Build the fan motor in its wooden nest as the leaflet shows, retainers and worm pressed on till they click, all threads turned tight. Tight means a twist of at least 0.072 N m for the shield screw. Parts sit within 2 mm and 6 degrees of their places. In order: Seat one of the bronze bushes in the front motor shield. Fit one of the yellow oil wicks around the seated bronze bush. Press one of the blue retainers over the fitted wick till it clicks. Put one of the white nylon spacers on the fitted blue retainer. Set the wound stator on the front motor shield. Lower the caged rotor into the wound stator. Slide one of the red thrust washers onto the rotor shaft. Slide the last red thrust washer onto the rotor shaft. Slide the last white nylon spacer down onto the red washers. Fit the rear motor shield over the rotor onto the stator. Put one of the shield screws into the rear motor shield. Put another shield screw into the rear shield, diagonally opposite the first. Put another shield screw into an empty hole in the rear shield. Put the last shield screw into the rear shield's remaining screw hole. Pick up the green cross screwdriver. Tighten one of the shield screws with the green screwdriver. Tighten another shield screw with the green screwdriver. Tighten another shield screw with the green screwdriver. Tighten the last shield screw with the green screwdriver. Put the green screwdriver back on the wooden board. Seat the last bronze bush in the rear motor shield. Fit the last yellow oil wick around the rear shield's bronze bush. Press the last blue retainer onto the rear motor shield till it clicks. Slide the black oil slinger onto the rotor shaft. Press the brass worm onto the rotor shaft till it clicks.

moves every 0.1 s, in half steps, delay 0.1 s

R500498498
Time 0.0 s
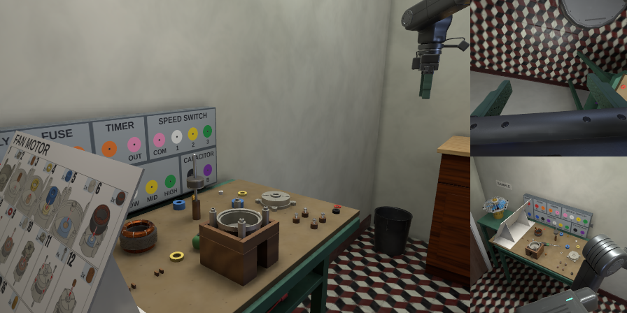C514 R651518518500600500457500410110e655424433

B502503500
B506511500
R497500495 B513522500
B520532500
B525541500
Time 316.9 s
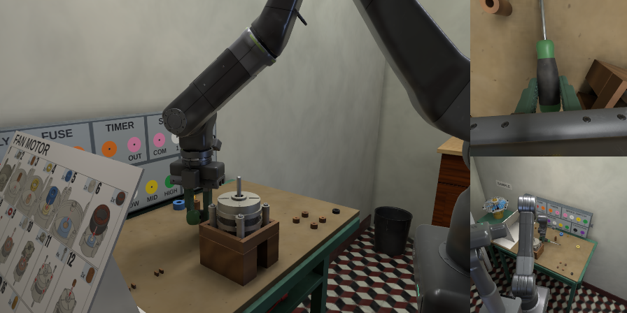C514 R478580420500600500595500468030e531452389

R499532492
R501526496
R500514498
hold
hold
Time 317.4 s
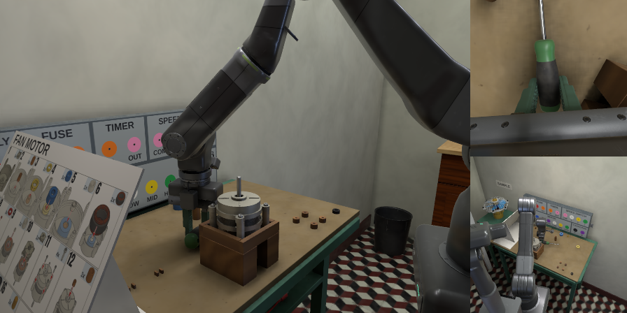C514 R477588418499600500595501468029e526456389

R502500500
hold
hold
hold
R502498500
hold
hold
hold
R502498500500500500515
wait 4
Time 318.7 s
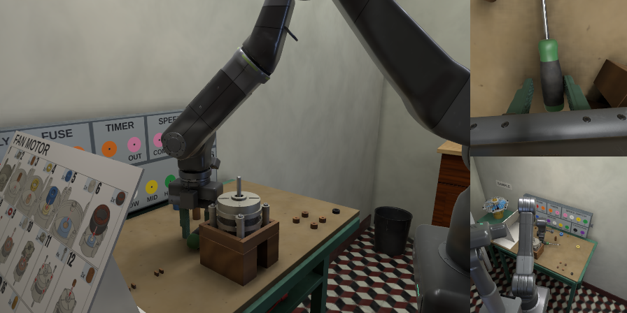C514 R477588418499600500595500468044e526456389

hold
hold
hold
R502486498
R500470498
R496452497
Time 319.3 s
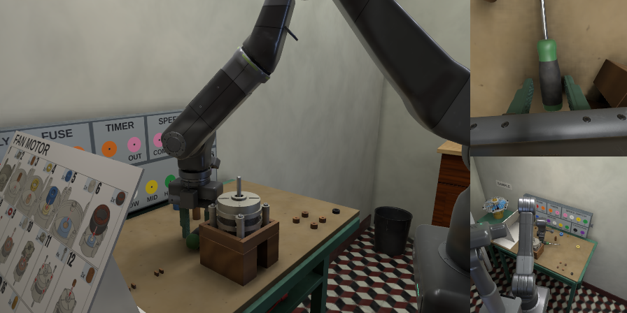C514 R477587418500600500595500468044e527456388

R488442498
R470454496498506502500
R448474493493512505490
R423492490491518505500
R407502488489520507500
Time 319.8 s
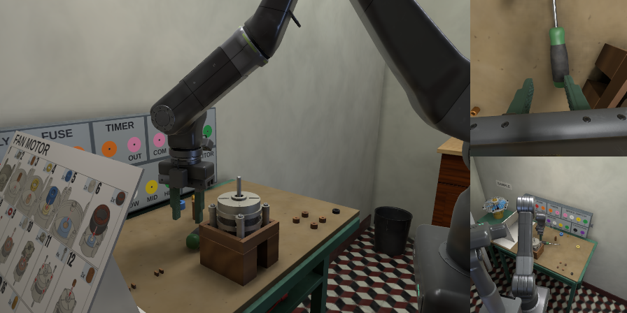C514 R470576417498600498593501464044e530452387

R399506487489520507500
R397506486487522508500
R397506486487522508500
R399506487489522509500
R405506487489520507500
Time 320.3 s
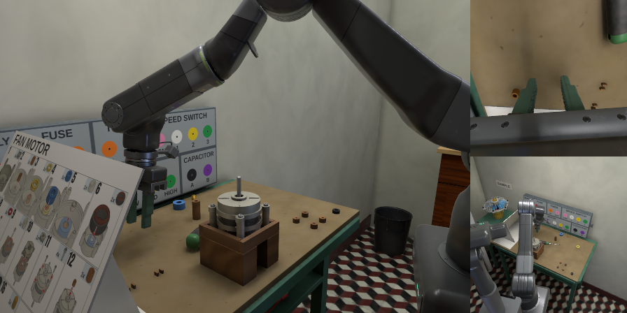C514 R443577414491599488584501446034e518466388

R417504489491518507500
R439504492493512505500
R462500495496508503500
R482500498
R496498499
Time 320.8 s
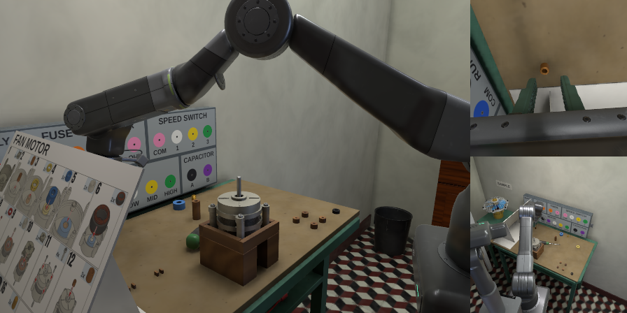C514 R423579411485597483576500435034e509481388

R502498500500500502500
hold
hold
R502516502
R501532504498502500500
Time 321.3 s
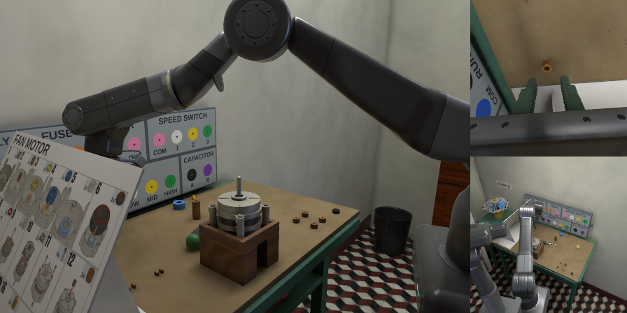C514 R423579411484597482576501435034e509481388

R501540504
R502532502
R502518500
R502506500
hold
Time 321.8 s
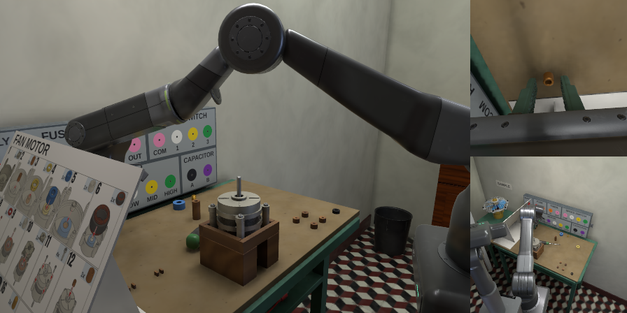C514 R422587412484597482575500434034e507486390

R502498500500500500466
hold
hold
hold
hold
hold
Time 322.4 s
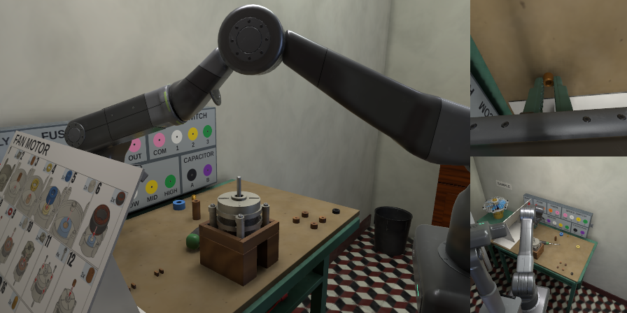C514 R422587412484597482575500434014e507486390

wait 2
R504480501
R508462499
R525448495
R545444492
R570440487
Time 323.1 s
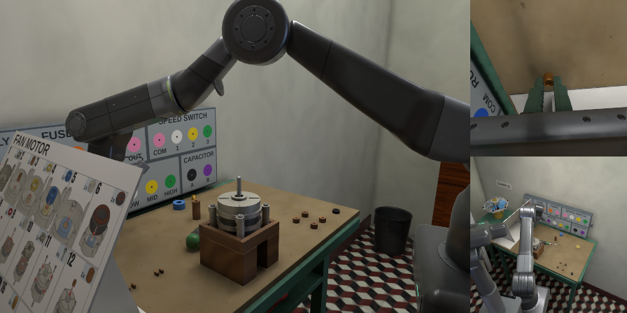C514 R424581411484597482575500434014e510480389

R587442485500498500500
R593444484
R593446482
R593446482
R595446482
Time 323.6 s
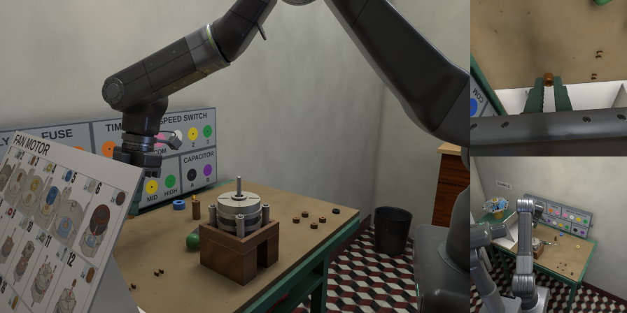C514 R446566407484597482575500434014e525456386

R595444482
R593444482
R593446482
R593446482
R593444482
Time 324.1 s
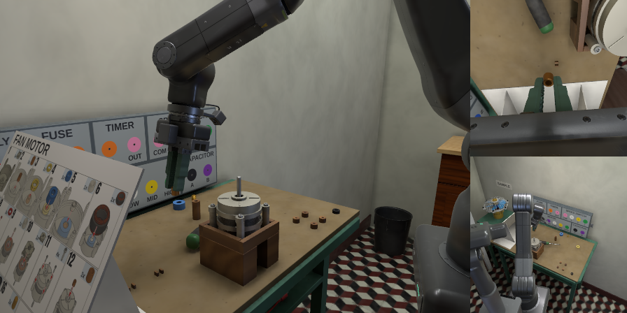C514 R471552403484597482575500434014e547438382

R591446484
R587450485
R579454486
R560464488
R540478491
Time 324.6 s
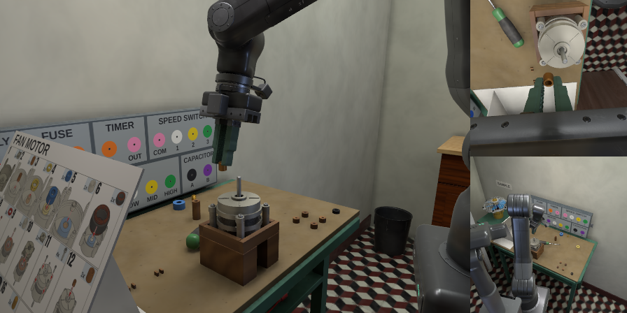C514 R494538398484597482575500434014e571426376

R519490496
hold
hold
hold
R502510500
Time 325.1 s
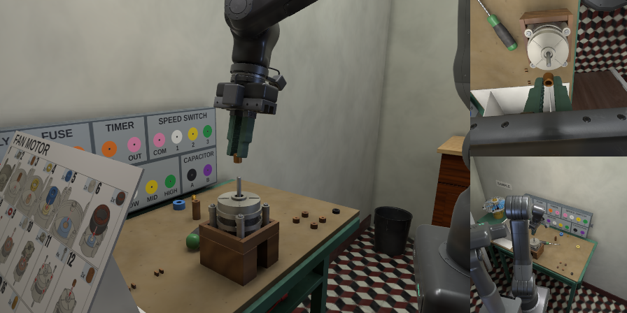C514 R499535397484597482575500434014e576424375

R504522501502500500500
R504530501
R502528498
R500522498
R502516500
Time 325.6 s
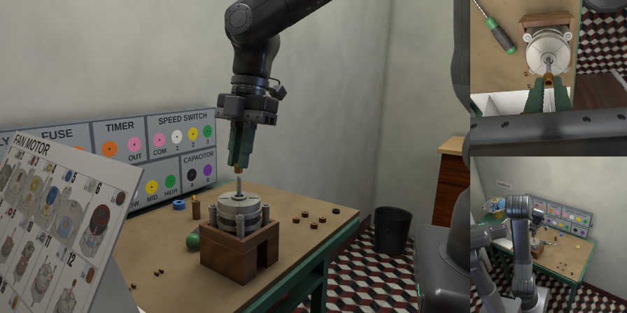C514 R499541397484597482576500434014e573425376

hold
hold
hold
R502514498
R502530498
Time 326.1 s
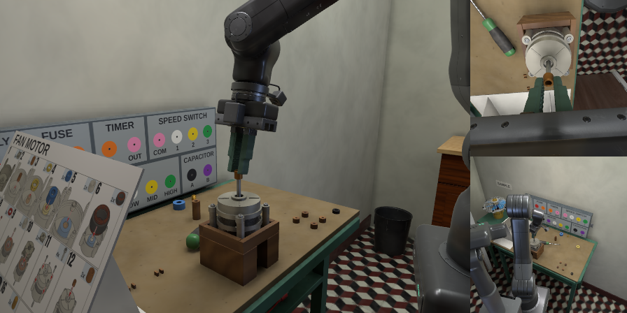C514 R499543397484597482575500434014e572426376

R500538500
R500536500
R502528500
R502518500
R502508500
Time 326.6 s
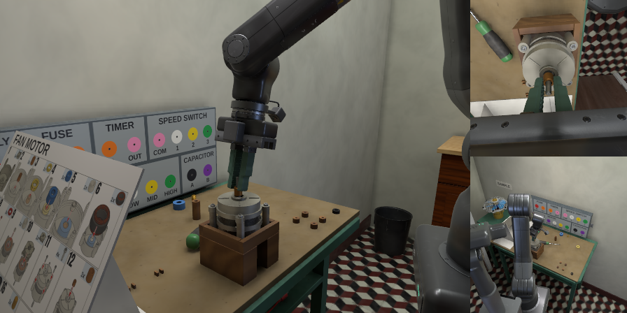C514 R499552397484597483575500434014e566428378

hold
hold
R500504500
R500500500500500500510
hold
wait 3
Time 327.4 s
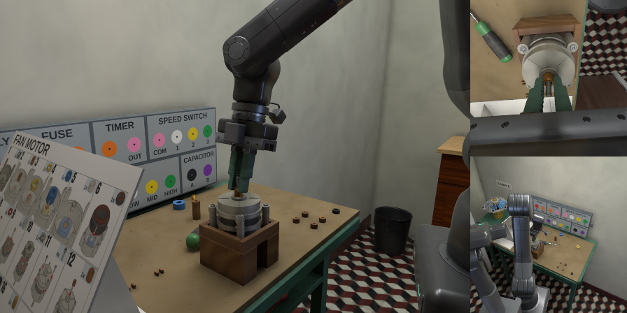C514 R499552397484597482575501434023e565428378

R502498498
R502496498502500498500
R504494501509500491500
R504490503518500482500
R504486503525500479500
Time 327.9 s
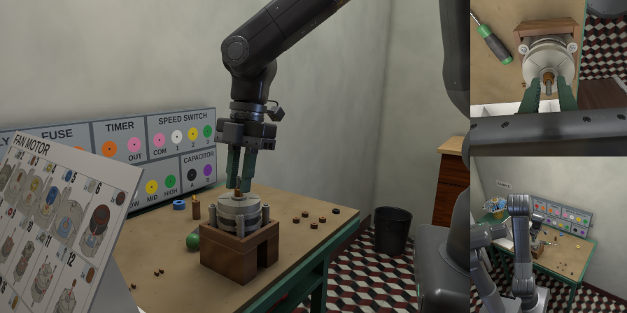C514 R499552398489598487576500434024e565428377

R504486503523500481500
R504492503514500488500
hold
hold
R502498498500500500486
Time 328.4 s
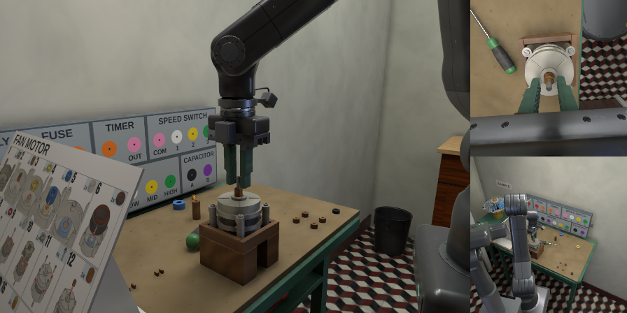C514 R500550398500600500576500434024e563428373

hold
hold
hold
R502500500
R502506500
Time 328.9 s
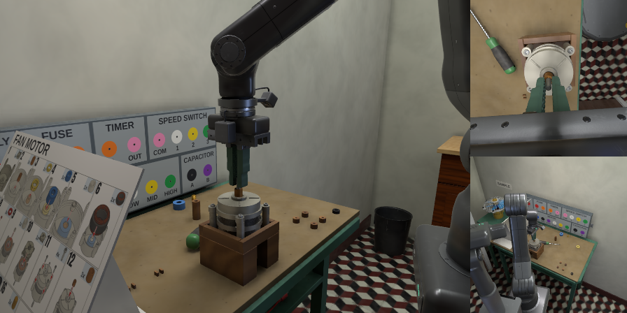C514 R500550398500600500576500435009e563428373

R502512500
R502516500
R502516500
R502522500
R500522500
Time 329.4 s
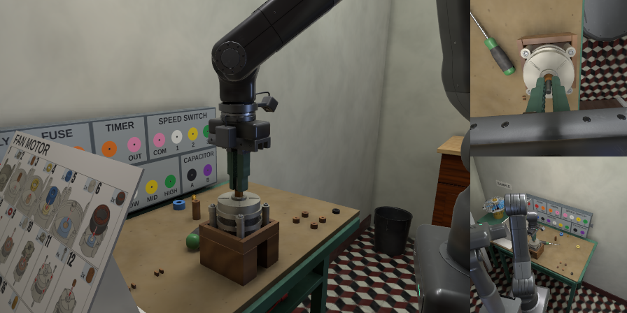C514 R500552398500600500576500435009e562429374

R502520500
hold
hold
R502502500
R502482500
R502450502
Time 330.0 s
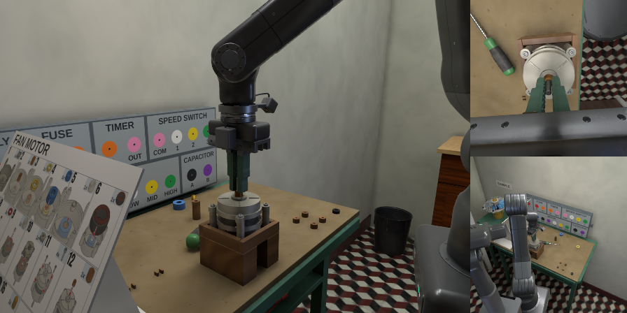C514 R500552398500600500576500434009e561429374

R503428504
R503444521
R503472541500500500538
R503504567
R505526587
